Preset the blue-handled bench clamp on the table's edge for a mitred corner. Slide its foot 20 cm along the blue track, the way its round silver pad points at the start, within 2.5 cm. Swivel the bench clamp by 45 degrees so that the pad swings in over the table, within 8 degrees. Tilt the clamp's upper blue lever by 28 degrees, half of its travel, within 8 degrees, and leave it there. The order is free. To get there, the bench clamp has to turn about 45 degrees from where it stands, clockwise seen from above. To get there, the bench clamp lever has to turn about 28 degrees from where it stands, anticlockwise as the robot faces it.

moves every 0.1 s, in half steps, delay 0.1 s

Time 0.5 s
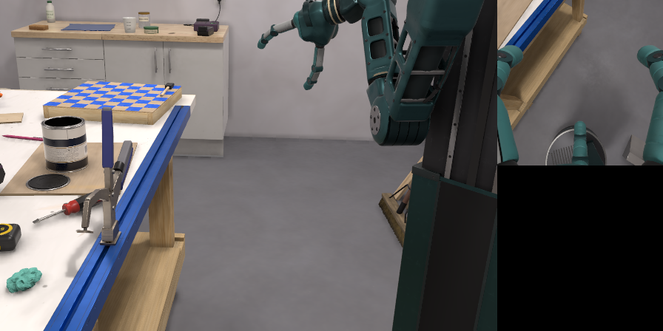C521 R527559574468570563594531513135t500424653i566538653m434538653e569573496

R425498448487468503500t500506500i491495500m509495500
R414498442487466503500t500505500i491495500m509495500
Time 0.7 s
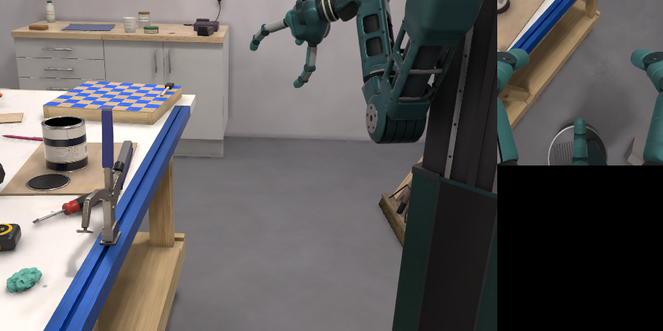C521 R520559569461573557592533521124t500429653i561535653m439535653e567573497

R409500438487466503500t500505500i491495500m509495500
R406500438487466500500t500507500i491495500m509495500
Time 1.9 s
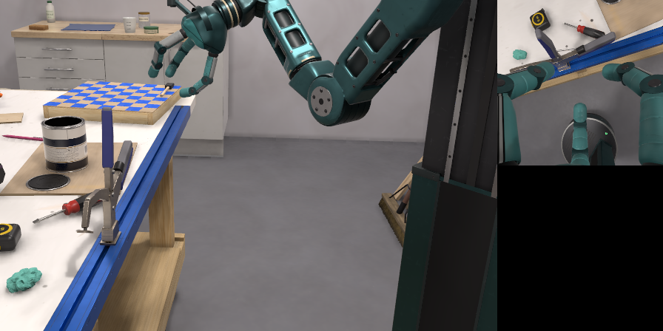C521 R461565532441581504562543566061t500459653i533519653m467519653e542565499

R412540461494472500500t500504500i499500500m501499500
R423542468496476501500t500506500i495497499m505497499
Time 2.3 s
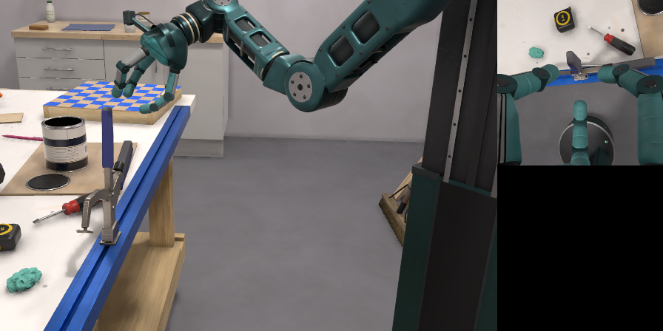C521 R444574524442581489549545575050t500464652i527516652m473516652e532559500

R474522493500490500500i506503501m494503501
R490510498
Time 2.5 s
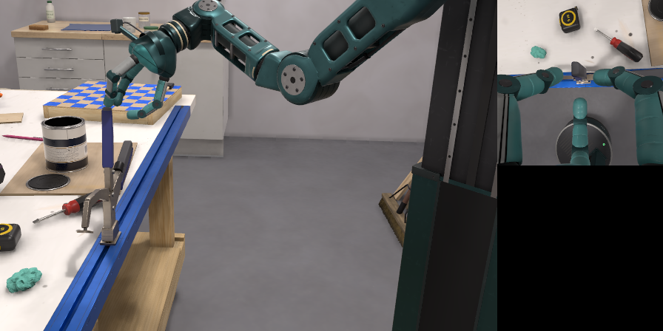C521 R440576523443581487546545577040t500469651i523513650m477513650e528556501

hold
hold
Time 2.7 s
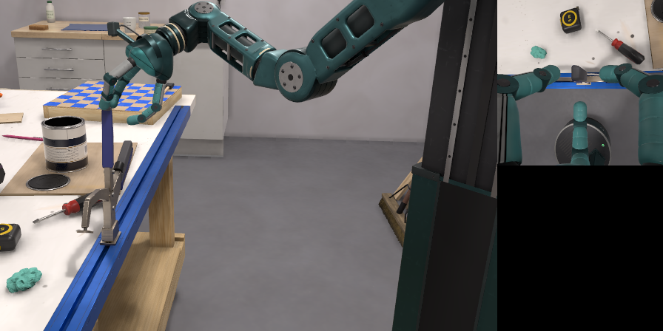C521 R439578522443581486545545577054t500465652i530518652m470518652e527555501

R500500500
R493514498t500504500i496498500m504498500
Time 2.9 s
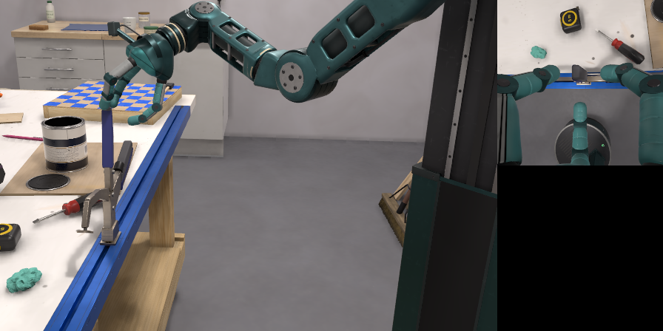C521 R439578522443581486545545577055t500464652i531518652m469518652e527555501

R489528496
R485538494t500504500
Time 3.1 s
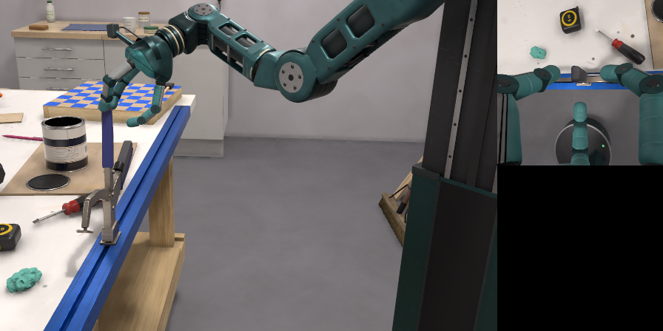C521 R438579522443581486545545577052t500466652i530517652m470517652e527555501

R485538494t500504500i496498500m504498500
R486532496t500504500i497498500m503498500
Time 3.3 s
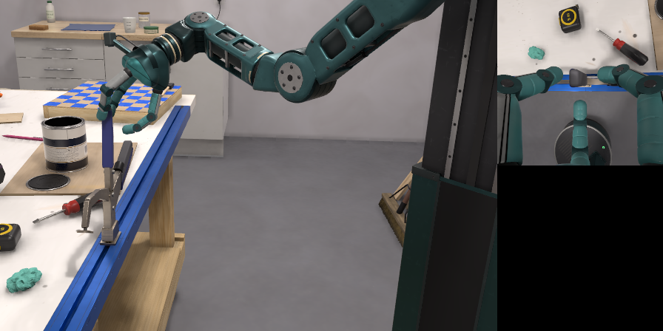C521 R437584521443581486545545577047t500469652i528516652m472516652e527555501

R489526496t500504500i497498500m503498500
R493518498t500504500i497498500m503498500
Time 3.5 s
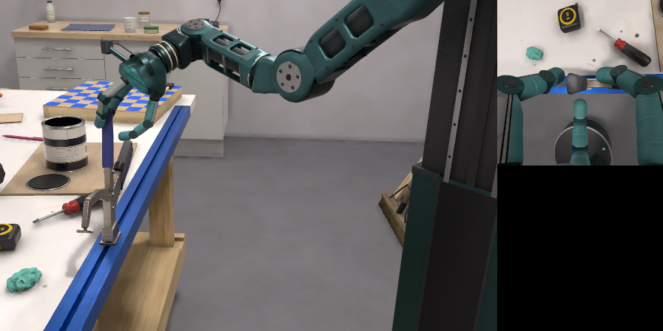C521 R435587521443581486545545577042t500471652i526515652m475515652e526554500

R496512498t500504500i497498500m503498500
Rt500504500i497498500m503498500
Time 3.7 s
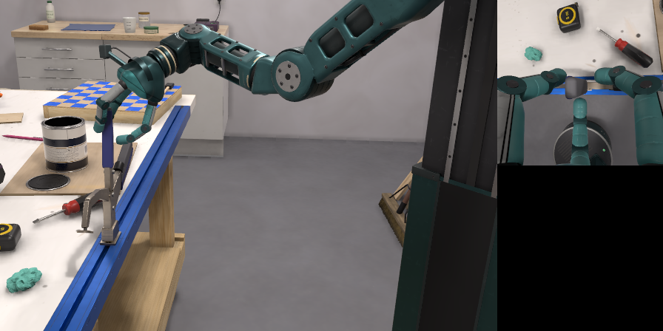C521 R435588521443581486545545577038t500474652i524514652m476514652e526554500

Rt500504500i497498500m503498500
Rt500504500i497498500m503498500
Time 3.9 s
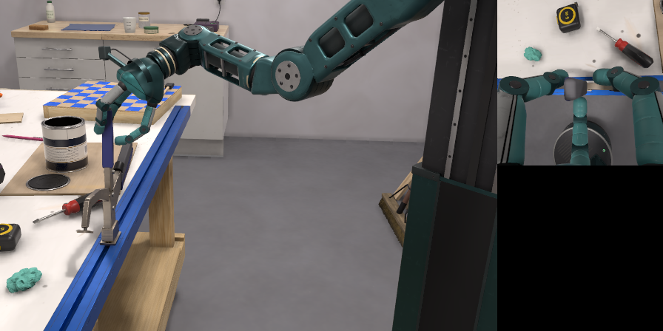C521 R434589521443581486545545577034t500476652i522513652m478513652e525554500

Rt500504500i497498500m503498500
Rt500499500i497498500m503498500
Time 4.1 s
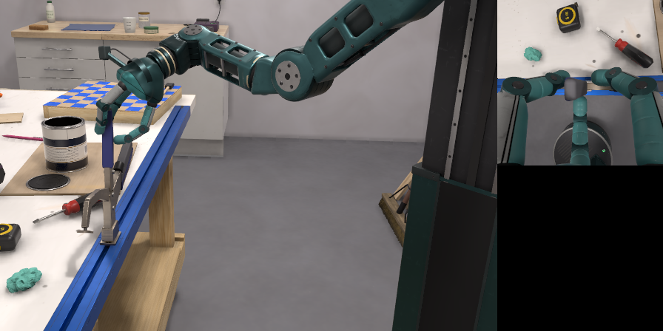C521 R434589521443581486545545577030t500478652i520512652m480512652e525554500

Rt500499500i497498500m503498500
Ri497498500m504498500
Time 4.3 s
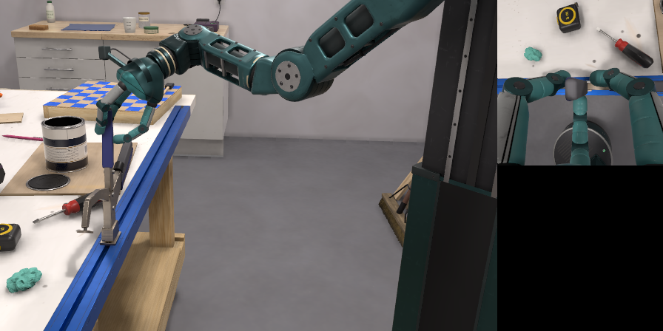C521 R434589521443581486545545577027t500477652i518511652m481511652e525554500

Ri496498500m499500500
hold
Ri496498500
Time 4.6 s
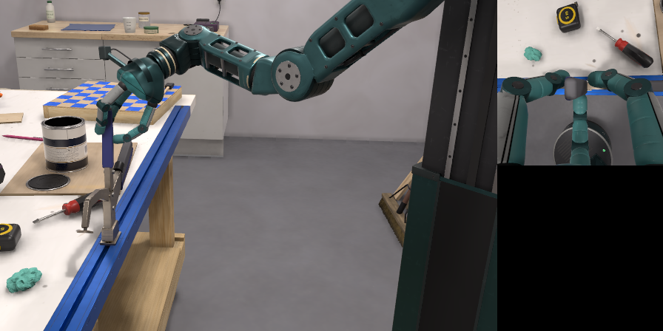C521 R435589521443581486545545577026t500477652i517510652m482510653e525554500

R499500496i496498500
R499500483t500501500i499500500m501500500
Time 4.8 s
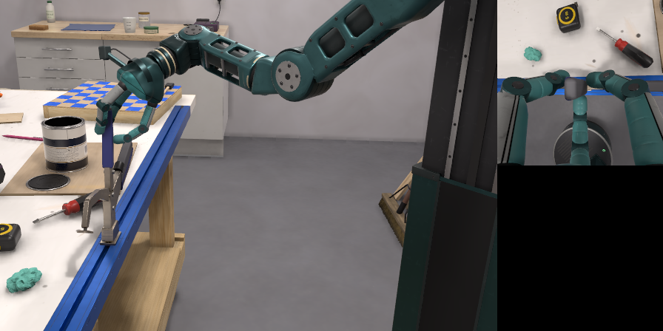C521 R434589521443581486545545577025t500477652i515508652m481511652e525554500

R497500463t500507497i492495495m509495496
R497500437t500514494i482490489m518490491
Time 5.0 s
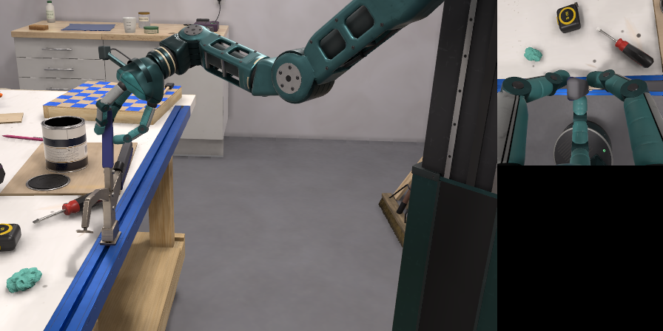C521 R434589520443581486545545577026t500478652i517510654m481511652e526555499

R496502414t500520490i472484481m524486485
R494500400t500518490i469482478m525485482
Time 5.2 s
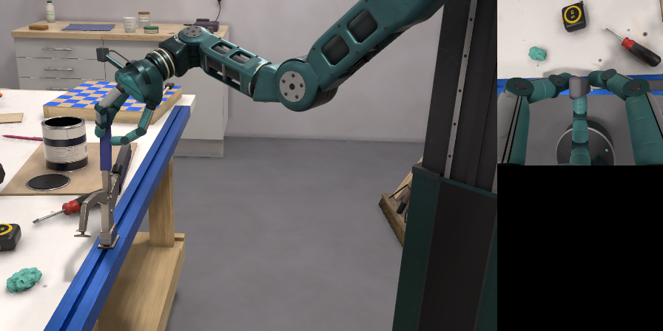C521 R434589514443581486545545577020t500483650i517510653m484509651e527558496

R492500394t500516491m525486483
R492500394
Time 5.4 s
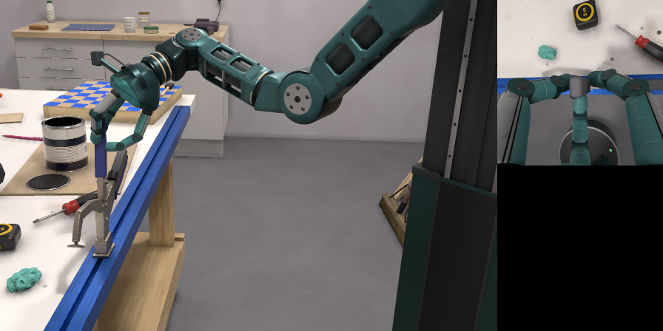C521 R434589504444581486545544577018t500485650i517510653m485509650e528561491

R492500397
R492500397
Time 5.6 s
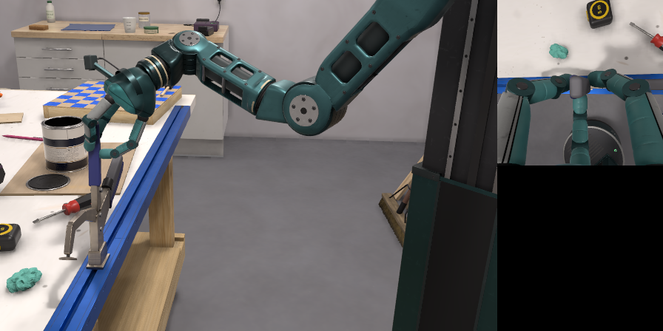C521 R434589497444582487545544577018t500485650i517510653m485509650e530565485

R492498397m524487484
R493498404
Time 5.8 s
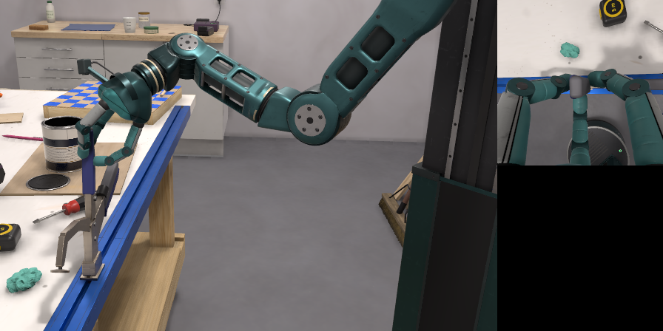C521 R434589485444582487546544577018t500485650i517510653m485508650e531567480

R493500420
R494498440
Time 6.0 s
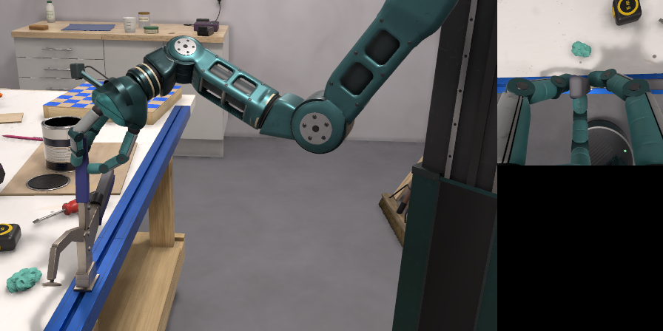C521 R433589476444582486545544577018t500485650i517510653m485508650e532569476

R495498457
R498500479495508504500
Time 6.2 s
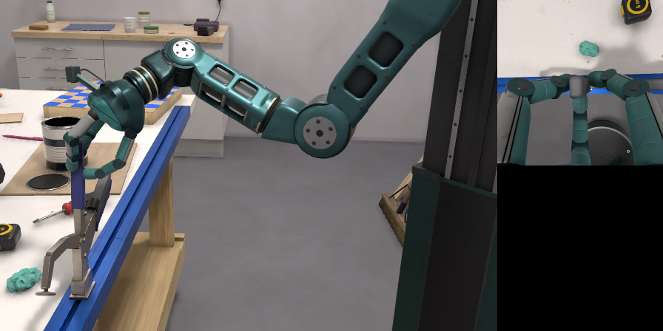C521 R433589471444582487545544577018t500484650i517510653m486508650e533570473

R502500493493518504500m524488485
R507500502490528503500m524488484
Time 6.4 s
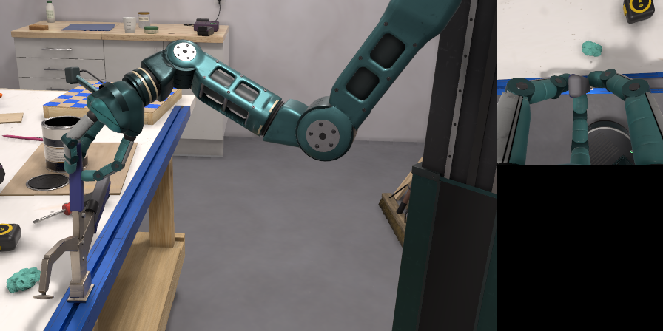C521 R433589470443581487548546575017t500484650i516509653m486508650e534571472

R512502508485534504500t500517491i470484479m522489486
R516504513484536506500t500519490m520490487
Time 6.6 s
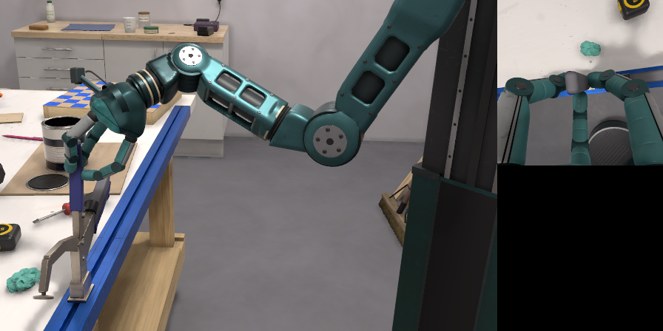C521 R434589470441581490555548568016t500482651i515509652m488507649e536572471

R520504514482538507500
R520506512482536507500
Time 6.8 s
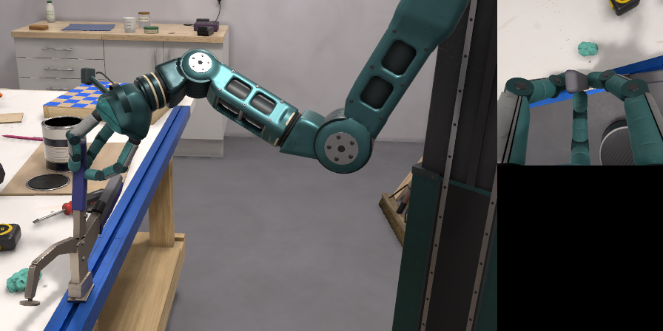C521 R436589472439579493562553558016t500482651i515509652m489506649e541574469

R522506510482536510500m518491488
R523508509483534511500
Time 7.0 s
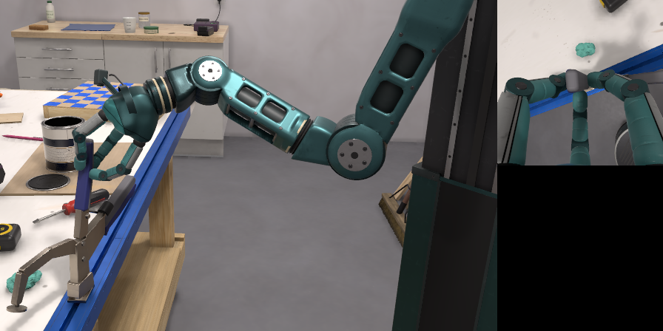C521 R438590473437577496568558546015t500482651i515509652m489506649e545576467

R526508509482534513500
R528510508482534513500t500519489i472483479m517491489
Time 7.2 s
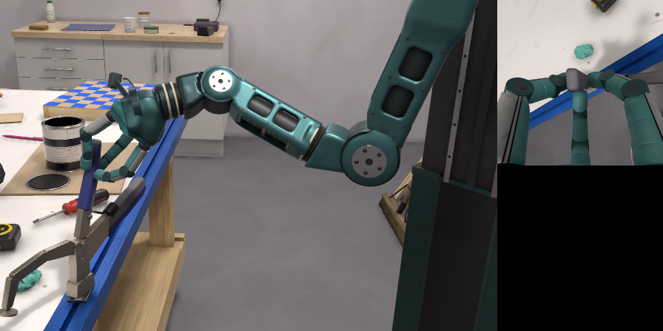C521 R440591474433574499570563534015t500482651i515509652m490506648e551578465

R528510505482532515500i472482479m516492490
R527512504484530516500t500514492i479485485m509495495
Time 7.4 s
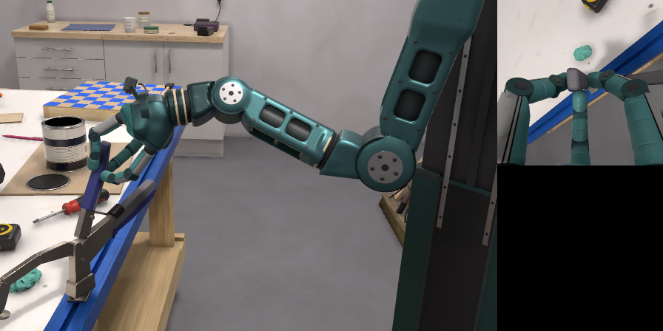C521 R443592475430572502570568521015t500482651i515509652m490506648e556580464

R525512502486526514500t500513494i480486487m507496497
R521510500489520512500i480486487
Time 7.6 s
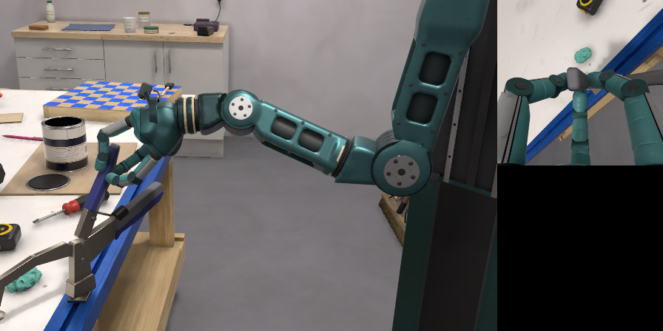C521 R445593475427568506568573510015t500482651i515509652m490506648e562581462

R516506500492514509500t501513493i481485486
R507504499495508507500t501514493i481485487
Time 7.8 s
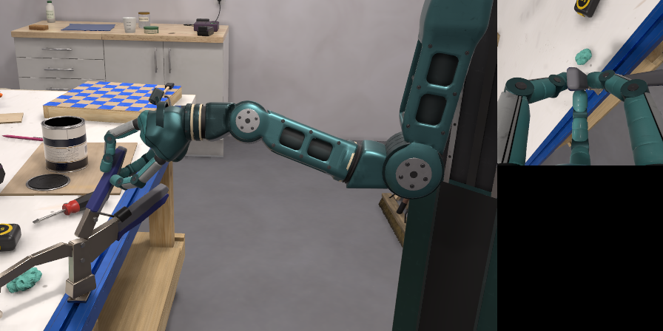C521 R447594475424565508565576503015t500482651i515508652m490506648e566581461

Ri481485487
R501500502t501517491i479483484m509495495
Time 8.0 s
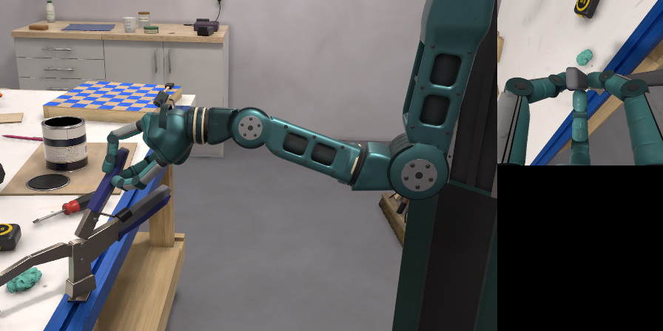C521 R448594475423564508564577500015t500482651i515508652m490506649e567581460

Rt501519489i477481482m511493493
Rt501521488i474480479m514492491
Ri475480479
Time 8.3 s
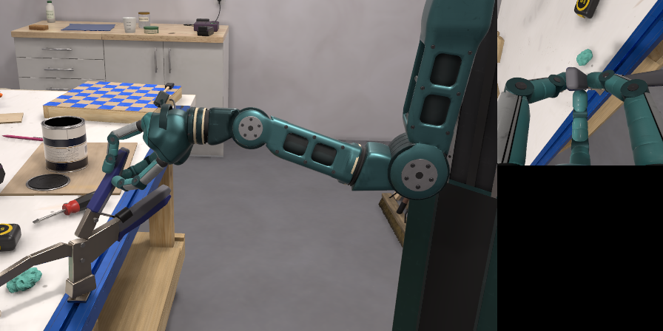C521 R448594475423564508564577500014t500482651i514508652m490506648e568581460

Rt501521488i475479479m513492492
R503500503t501521487i475479479m513492492
Rt501521487i475479479m512492492
Rt501521487i475479479m512492492
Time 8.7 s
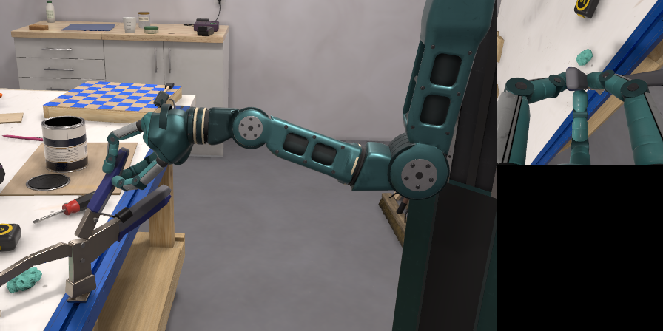C521 R448594475423564508564577500014t500482651i514508652m490506648e568581460

Rt501521488i475479479m512492493
Rt501521487i475478478m511492493
Rt500511494i486488491m506496497
Rt500500499i499500500m501500500
Rt500499500i501500500m499500500
Rt500499500i501501500m498501500
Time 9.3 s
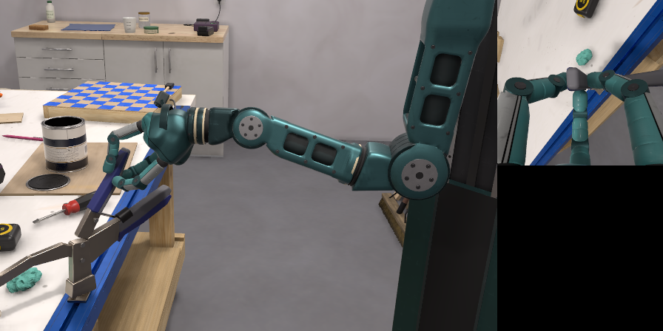C521 R448594475424564508564577500015t500482651i515508652m490506648e568581460

Rt500499500i501501499m497502500
Rt500498500i502501499m497502500
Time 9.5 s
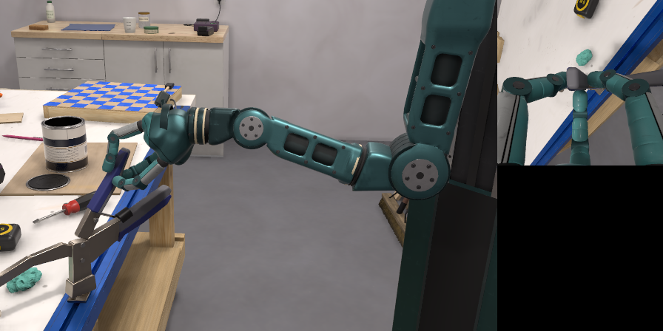C521 R448594475423564508564577500018t500480651i516509653m490506648e568581460

Rt500494501i507504500m492504502
R500500500t500492501m491505503
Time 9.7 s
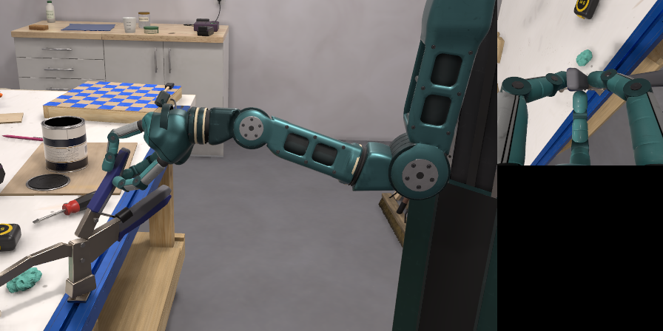C521 R448594475423564509564577500020t500479651i517510652m488507648e568581460

Rt500494501m492505503
Rt500499500m494503502
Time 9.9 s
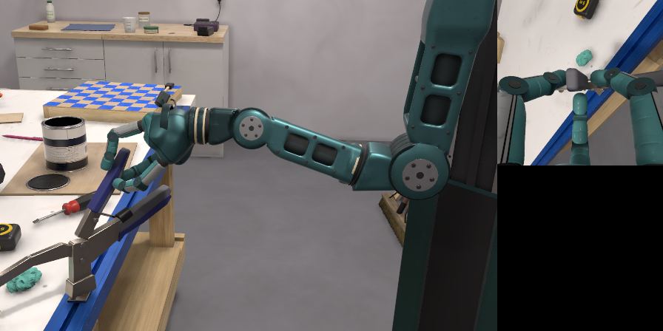C521 R448594476423564509564577500030t500475652i521512652m483510650e568581460

R501496502t500496500i505503500m492504501
R507488505t500490500i509505500m489506501
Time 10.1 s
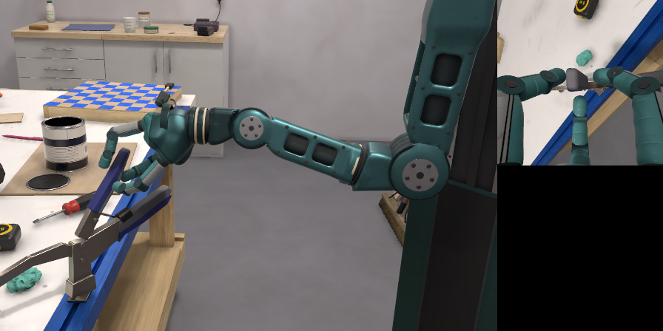C521 R448594476423564509564577500036t500472652i523513652m479512651e568581460

R516478507t500485501i513508500m485508501
R526468509t500483500i516509500m484509500
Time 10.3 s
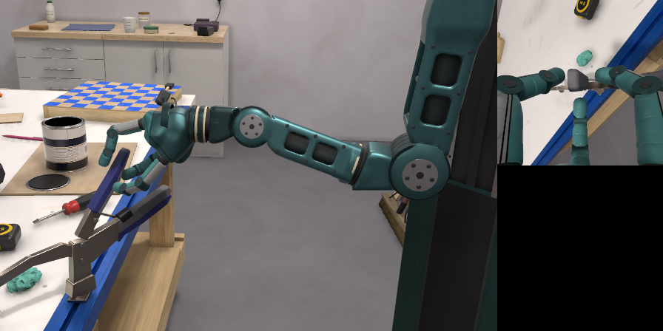C521 R448593476423564508564577500045t500469652i527515652m474515652e568581460

R533458511t500482500i517510500m483510500
R542448512t500482500i517510500m483510500
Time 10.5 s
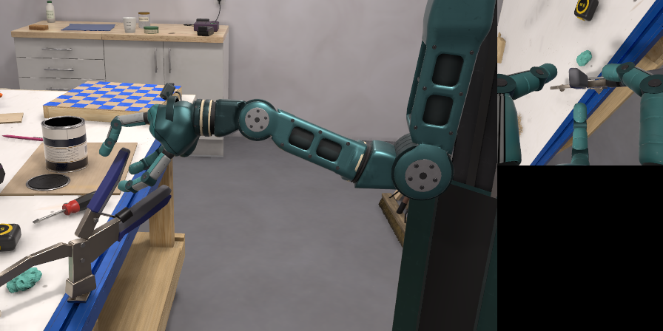C521 R451590477423564508564577500065t500458653i535520653m465520653e570581460

R550444510t500482500i517510500m483510500
R553444507t500483500i516509500m483510500
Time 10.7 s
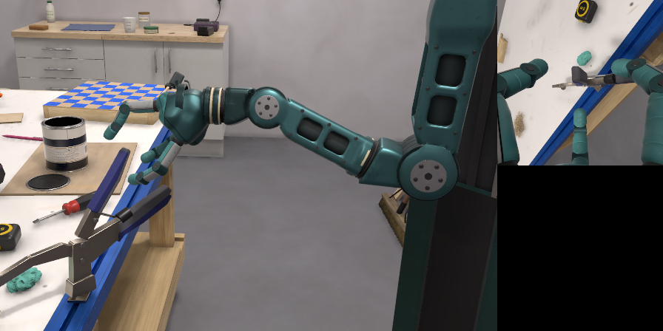C521 R455585478423564508564577500088t500447652i545526653m455526653e572581460

R548450504t500483500i516509500m484509500
R541458502t500482500i516509500m484509500
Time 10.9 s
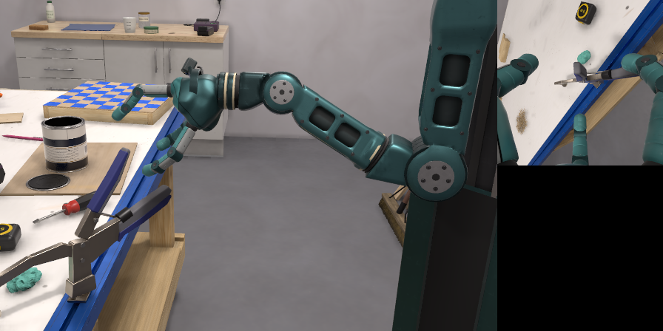C521 R461579479423564508564577500111t500436653i555532653m445532653e575581459

R528474500i513508499m487507499
R513488500t500493500
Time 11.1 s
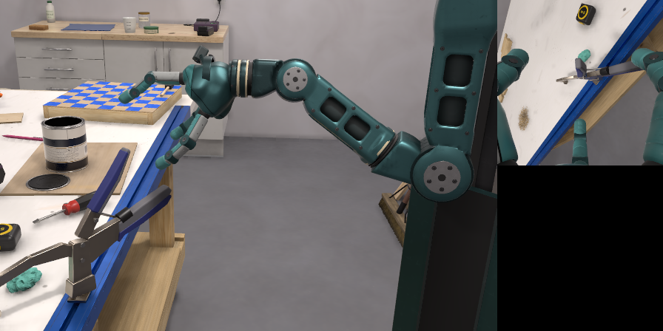C521 R465574479423563508564577500134t500425653i565538653m435538653e577581458

Rt500496500m497502500
Rt500496500
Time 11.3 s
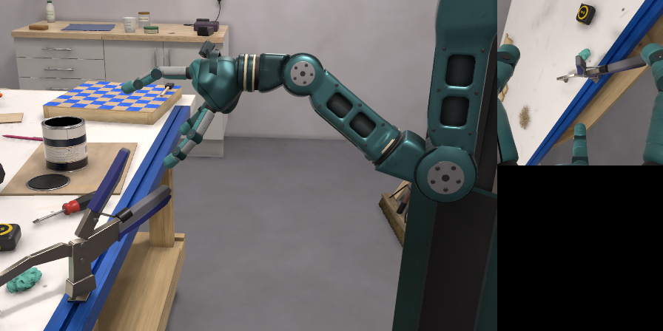C521 R467573479423564508564577500148t500418653i572542652m428541652e578581458

Rt500498500
hold
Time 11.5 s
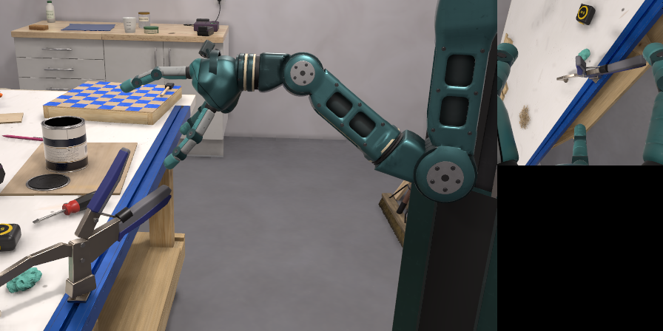C521 R467573479423564508564577500148t500417653i573542652m427542652e578581458

hold
hold
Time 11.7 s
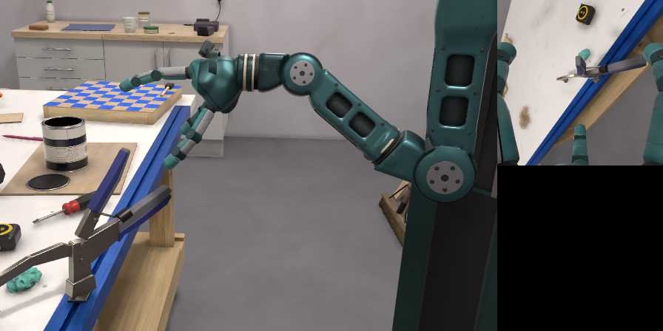C521 R467573479423564508564577500148t500415653i573542652m427542653e578581458

R499500498
hold
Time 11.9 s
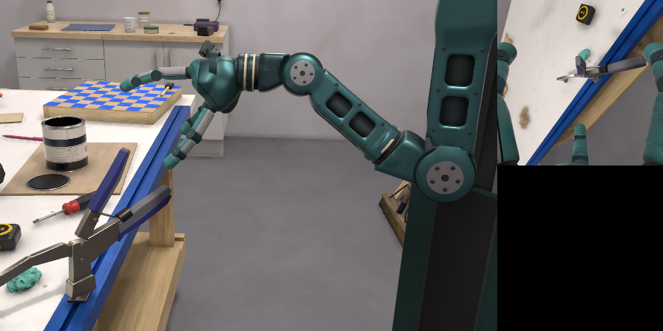C521 R467573479423564508564577500148t500415653i573542652m427542653e578581458

hold
hold
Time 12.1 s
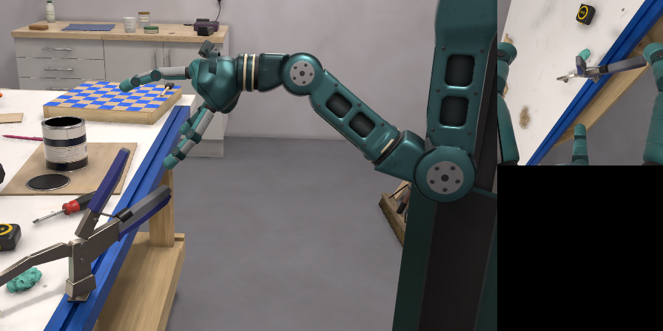C521 R466573479423564509564577500148t500415653i573542652m427542653e578581458

hold
hold
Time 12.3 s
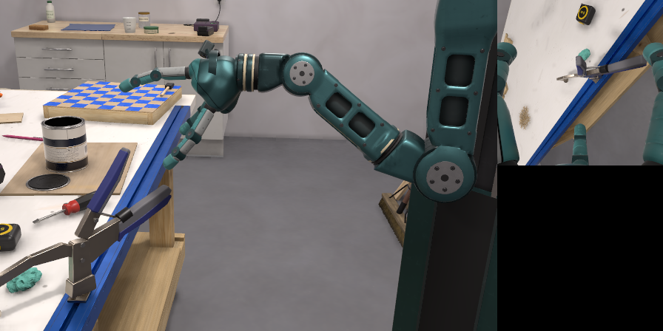C521 R466573479423564509564577500148t500415653i573542652m427542653e578581458

done
